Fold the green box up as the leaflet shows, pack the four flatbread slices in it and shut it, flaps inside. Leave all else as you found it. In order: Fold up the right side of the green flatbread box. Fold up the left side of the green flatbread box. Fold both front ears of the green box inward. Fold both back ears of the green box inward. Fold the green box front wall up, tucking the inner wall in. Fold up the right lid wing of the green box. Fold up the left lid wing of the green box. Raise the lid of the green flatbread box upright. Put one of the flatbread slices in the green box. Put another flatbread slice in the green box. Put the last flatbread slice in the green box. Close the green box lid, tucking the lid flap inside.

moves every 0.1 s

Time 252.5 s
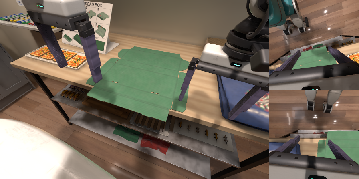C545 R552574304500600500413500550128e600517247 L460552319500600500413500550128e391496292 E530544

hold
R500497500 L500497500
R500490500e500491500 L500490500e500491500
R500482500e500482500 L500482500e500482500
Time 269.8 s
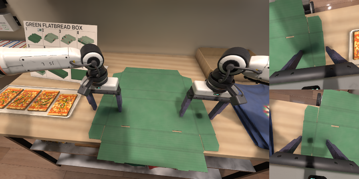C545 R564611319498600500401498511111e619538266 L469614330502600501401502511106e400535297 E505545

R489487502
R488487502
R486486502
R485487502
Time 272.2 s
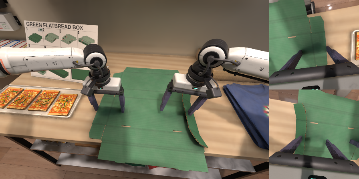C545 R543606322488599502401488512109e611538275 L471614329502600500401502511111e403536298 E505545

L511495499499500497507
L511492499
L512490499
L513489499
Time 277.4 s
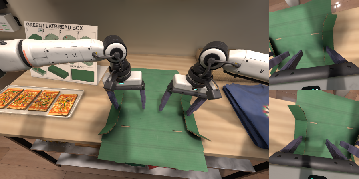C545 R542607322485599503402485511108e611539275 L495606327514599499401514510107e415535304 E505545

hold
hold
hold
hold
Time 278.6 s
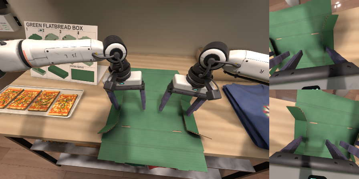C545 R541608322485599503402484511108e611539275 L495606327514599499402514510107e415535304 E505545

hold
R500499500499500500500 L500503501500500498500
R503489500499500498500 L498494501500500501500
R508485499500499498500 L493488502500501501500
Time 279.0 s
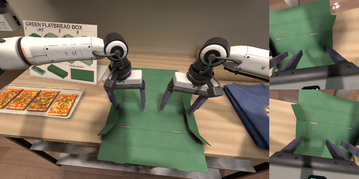C546 R543604321488599501401488511108e611538274 L494604326511599499401511510108e415533303 E505545

R513485498500499498500 L488486502500501501500
R517489498500500497500 L484489501500500502500
R520493499500500497500e508491492 L481493502501500503500
R522497498499500497500 L479497502501500503500
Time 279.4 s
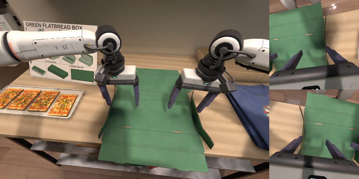C546 R550601320492600501401492511108e613535272 L486601327508600500401508511108e411531301 E505545

R521501497499500497500 L479501502500500503500
R513503499500500497500 L486503502
R505501500
hold
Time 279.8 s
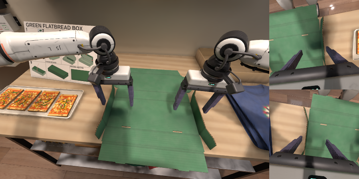C546 R555601320495600501401495511108e615535270 L482601328506600500401506511108e408531300 E505545

hold
hold
hold
R505505485500495500460 L492504486501503501460
R511509470500490499460 L484508471501507502460
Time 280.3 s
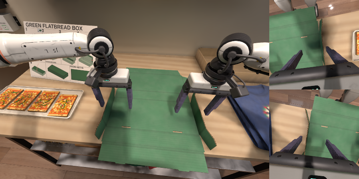C546 R557603315495600501400495506108e617535268 L479603323505600500401505514107e407531299 E505545

R514511460500487498460 L480510463501508502460
R515511458500487498500 L479511462500508502460e477500487
R516512457499487498460 L478512460499508502463
R516512458499487498468e517501470 L478511461499508502500
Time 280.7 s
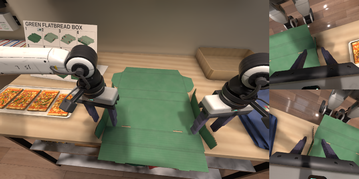C546 R563606297498600501401498486068e626537256 L470606307502600501403502526054e396531294 E505545

R513509466499487498500 L482509468500508502500
R508506476499488498500 L488507477500508502500
R503505487499493499500 L495505489
R500504496499498500460 L500503497499502501460
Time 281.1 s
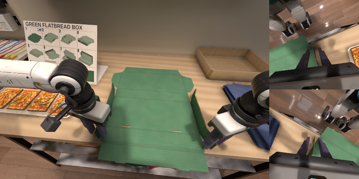C546 R566609288500600500404500472030e630537248 L466609299500600501406500534029e391532290 E505545

R499502500499500500460 L502502500
R499501500 L501501500
hold
R498501500500503500500 L502501499500497500500
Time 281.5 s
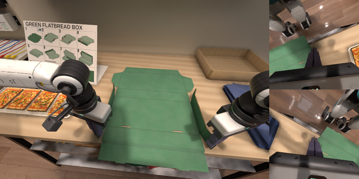C546 R566609288500600500404500473002e629537248 L466609299500600501406500534002e392532291 E505545

R492501499500518500500 L507501498500482500500
R486501499500535500500 L514501498499467499500
R483501501500542500500 L517501500499460499500e515499510
R483501503500544501500 L517501502499458499500e514496509
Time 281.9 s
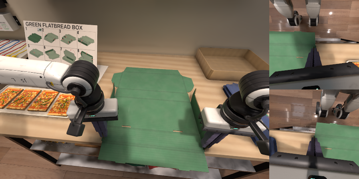C546 R560609288501600499403501524002e627537254 L472609298499600501401499486002e397532294 E505545

R483501506501544501500 L517501504500458499500e515499509
R485501509501544501500 L516501506500458499500e513503508
R486500512500544501500 L514500509500458498500e512501506
R488500513500544501500 L512500511500458498500
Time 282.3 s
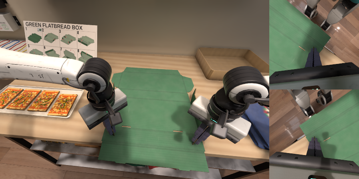C546 R554609292500600499438501579002e622538261 L478609301499600500429500430002e404531298 E505545

R491500515501544501500 L510501513500458499500
R493500516501544500500 L508501515501458499500
R496500517500544500500e494498509 L506501516501458499500
R499500517500544500500 L503501517500458499500
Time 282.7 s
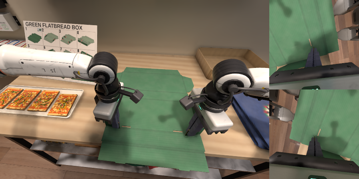C546 R551609299500600500500500600002e619538266 L481609308500600500485500401002e407532300 E505545

R502500517501544500500 L501501517501458500500
R505501517500544500500 L498501517501458500500e500498500
R508500516500544500500 L495501516501458500500e498498499
R510500514500544500500 L493500516501458499500e494498497
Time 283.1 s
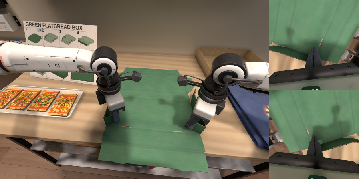C546 R554609306500600500562500579002e618538267 L480609315500600500547500412002e408532300 E505545

R512501512500544500500 L490501514501459500500e494499497
R514501510500544500500 L488501513501459500500e494500497
R515501507499544500500 L487501511501458500500e492498496
R515501505499540500500 L487501508501461500500
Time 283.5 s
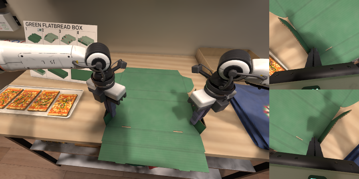C546 R560609311499600501597500525002e620538265 L475609320501600500589499455002e404531298 E505545

R509501502499525500500 L491501505501476500500
L495501503501490501500
L497501502
hold
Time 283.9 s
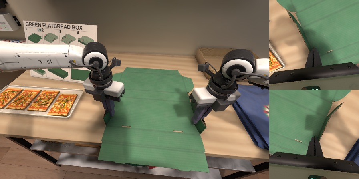C546 R561609311499600501599501513003e621539264 L474609320501600500594499466002e403531298 E505545

hold
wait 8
R502501500499500498500 L498501501501500501500
R496501498499484498500 L504501498501516501500
R489501496499466499500 L510501494501534501500
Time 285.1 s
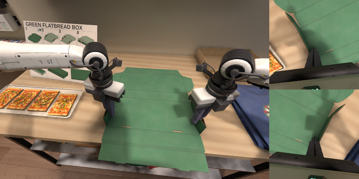C546 R560609311500600501597500522002e620539265 L475609320501600500590499457002e403531298 E505545

R485501492499456500500e494497508 L513501490501544501500
R485501489499453500500 L513501487501547500500
R487501486500453500500 L510501484501548500500
R489501485499453500500 L508501483500548500500
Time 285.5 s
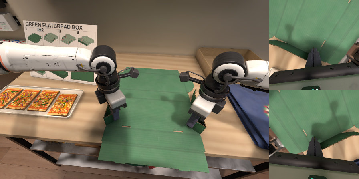C546 R554609306500600501562499579002e618538267 L480609314500600501544500410002e407532300 E505545

R492501483499454500500 L504501482500547500500
R495501484499457500524 L501501483500544500524e498497499
R498500489499473501500 L500501489500528500500
hold
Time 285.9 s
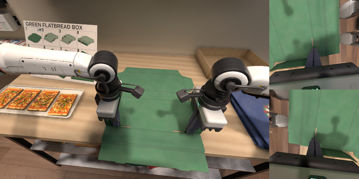C546 R551609300500600501509499600002e618538267 L482609308500600501487501401002e407531300 E505545

hold
hold
R500500500500500500500
hold
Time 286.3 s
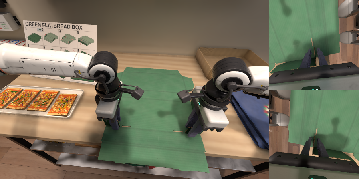C546 R551609300500600500508500600026e618538266 L481609308500600500486500401026e407531300 E505545

hold
R500498500500501500514 L500496500500499500514
R500484500500503500500 L500480500500495500500
R500468502500508500500e500483500 L499463502500488500500e499492498
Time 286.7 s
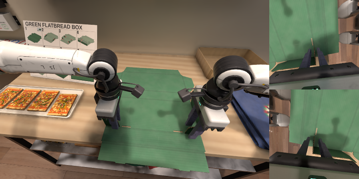C546 R551606300500600500510500600040e618537266 L482605308500600500489500401026e407530299 E505545

R503461508500522500500e499479500 L497458514500475500500e498478496
R507462516500536500500 L494465529500462500500
R513476528500543500500 L493478543500456500500
R518490538499544500500 L492493551499456500500
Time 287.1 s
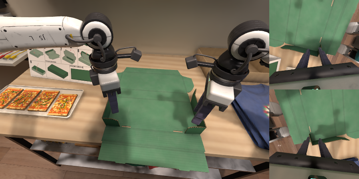C546 R554592307499600501554500584040e618530267 L480591319500600501539500408040e407523299 E505545

R520498542499544500500 L490500555500456500500
R520500543500544499500 L490501555500456500500
R520501543501544499500 L491500555501456500500
R520501544501544499500e488495511 L491502554501456501500
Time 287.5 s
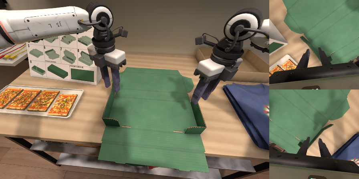C546 R563591326500600499595501533040e614530271 L476591343501600499588499452040e413524301 E505545

R521501544501543500500e486496513 L491511549501456501500
R520502543501543500500 L493518540501459500500
R517511538501544499500 L496514524502474500500
R514518531501541499500
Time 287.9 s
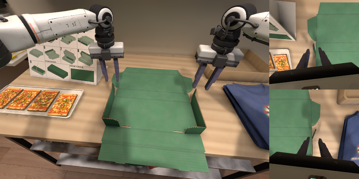C546 R571593343499600499594501467040e607530277 L473596359500600499600500506040e422527304 E505545

R509514517501525499500
R503505506 L500500500
R500501501501501499500
L499500500500500500500
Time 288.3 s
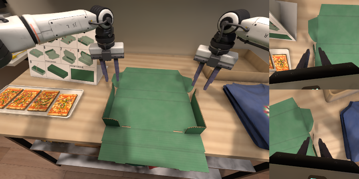C546 R574596348500600500585500447040e604531279 L473596360500600501600500506040e422527304 E505545

hold
R500502500 L500503500
R501515500 L500516500500499500500
R501528500 L500529500500498500500
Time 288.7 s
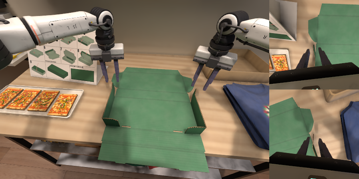C546 R574599348500600500585500447040e605532280 L473598360500600500600500507040e422528304 E505545

R500530500 L500530500500497500500
R500523499 L500524499
R499513500 L501514499500499500500
R498506500501500500460 L502506500500499500460
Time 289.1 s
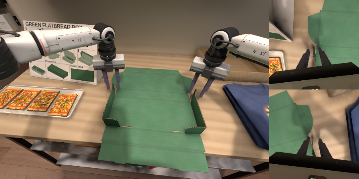C546 R574609348500600500585500447040e605537280 L473609360500600500599500510040e422533305 E505545

hold
R499500500
hold
hold
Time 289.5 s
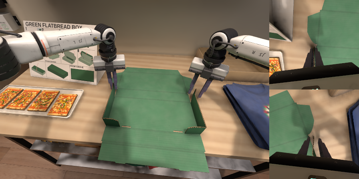C546 R573609348500600501585500447026e605537279 L473609360500600500599500511002e422533305 E505545

hold
hold
hold
R499500500499497500500 L501500500500503500500
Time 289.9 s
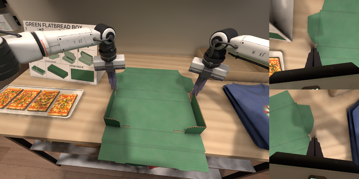C546 R573609348500600501585500447002e605537279 L473609360500600500599500511002e422533305 E505545

R494500503499482500500 L507500500500517500500
R487500505500465500500 L513500499500532500500
R483500503500457500500 L516500497500540500500
R483500501500456500500 L516500495500541500500
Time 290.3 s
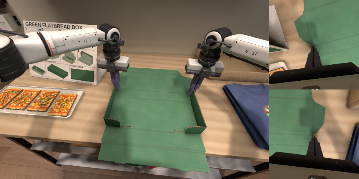C546 R568609349501600501599500488002e602537282 L478609359500600500595500470002e426534305 E505545

R483500499499456501500 L514500493500541499500
R483500496499456501500 L513500491500541499500e502496500
R484500492499456500500 L511500489500541499500e500496500
R486500490499456500500 L510500487501541500500e496500499
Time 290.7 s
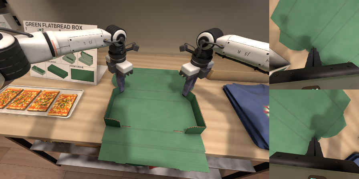C546 R561609348500600501585499552002e600538283 L483609355500600500560500420002e428533306 E505545

R488500488499456500500 L507500486500541500500e495502499
R490500486499456501500 L505500485500540500500e494499499
R492500485499456501500 L502500485500540500500
R495500483499456500500e508498495 L499500484500541500500
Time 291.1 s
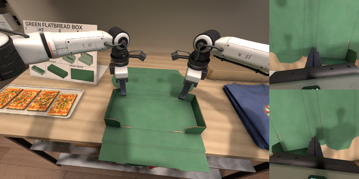C546 R556609342500600501535499594002e602538282 L486609348500600500503500400002e425533305 E505545

R498500482499456500500e510497494 L497500484500541500500
R501500482499456500500e511499493 L495500485500541500500
R504501483499456499500e511500492 L492501486500541500500
R506501484500456499500e512500491 L490501487500540500500
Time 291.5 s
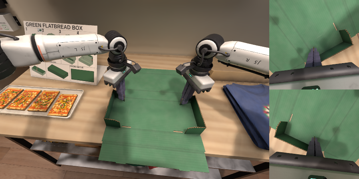C546 R556609335499600500469500595002e606538278 L484609342501600500444500417002e419533304 E505545

R509501485500456499500e513500490 L488501489500540501500
R511501487500457499500e513500489 L487501490501541501500
R513501489500457500500e513499489 L485501493501541501500
R514501491501459500500 L486501495501538501500
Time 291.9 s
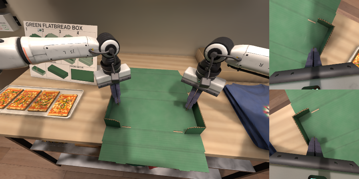C546 R561609329499600500417499556002e612538274 L478610337501600500406501465002e413533302 E505545

R509501495501474499500 L491501498501523501500
hold
L498501500500503501500
L498501500
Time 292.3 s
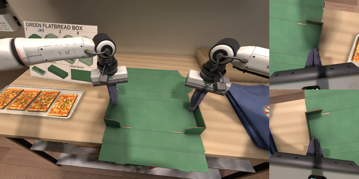C546 R562609327499600500408499538002e613538272 L477610337501600500402501483002e410534301 E505545

hold
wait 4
R501501501501501499500 L499501500501499501500
R495501504501516499500 L505501502501483501500
R490501508500533499500 L511501505500466501500
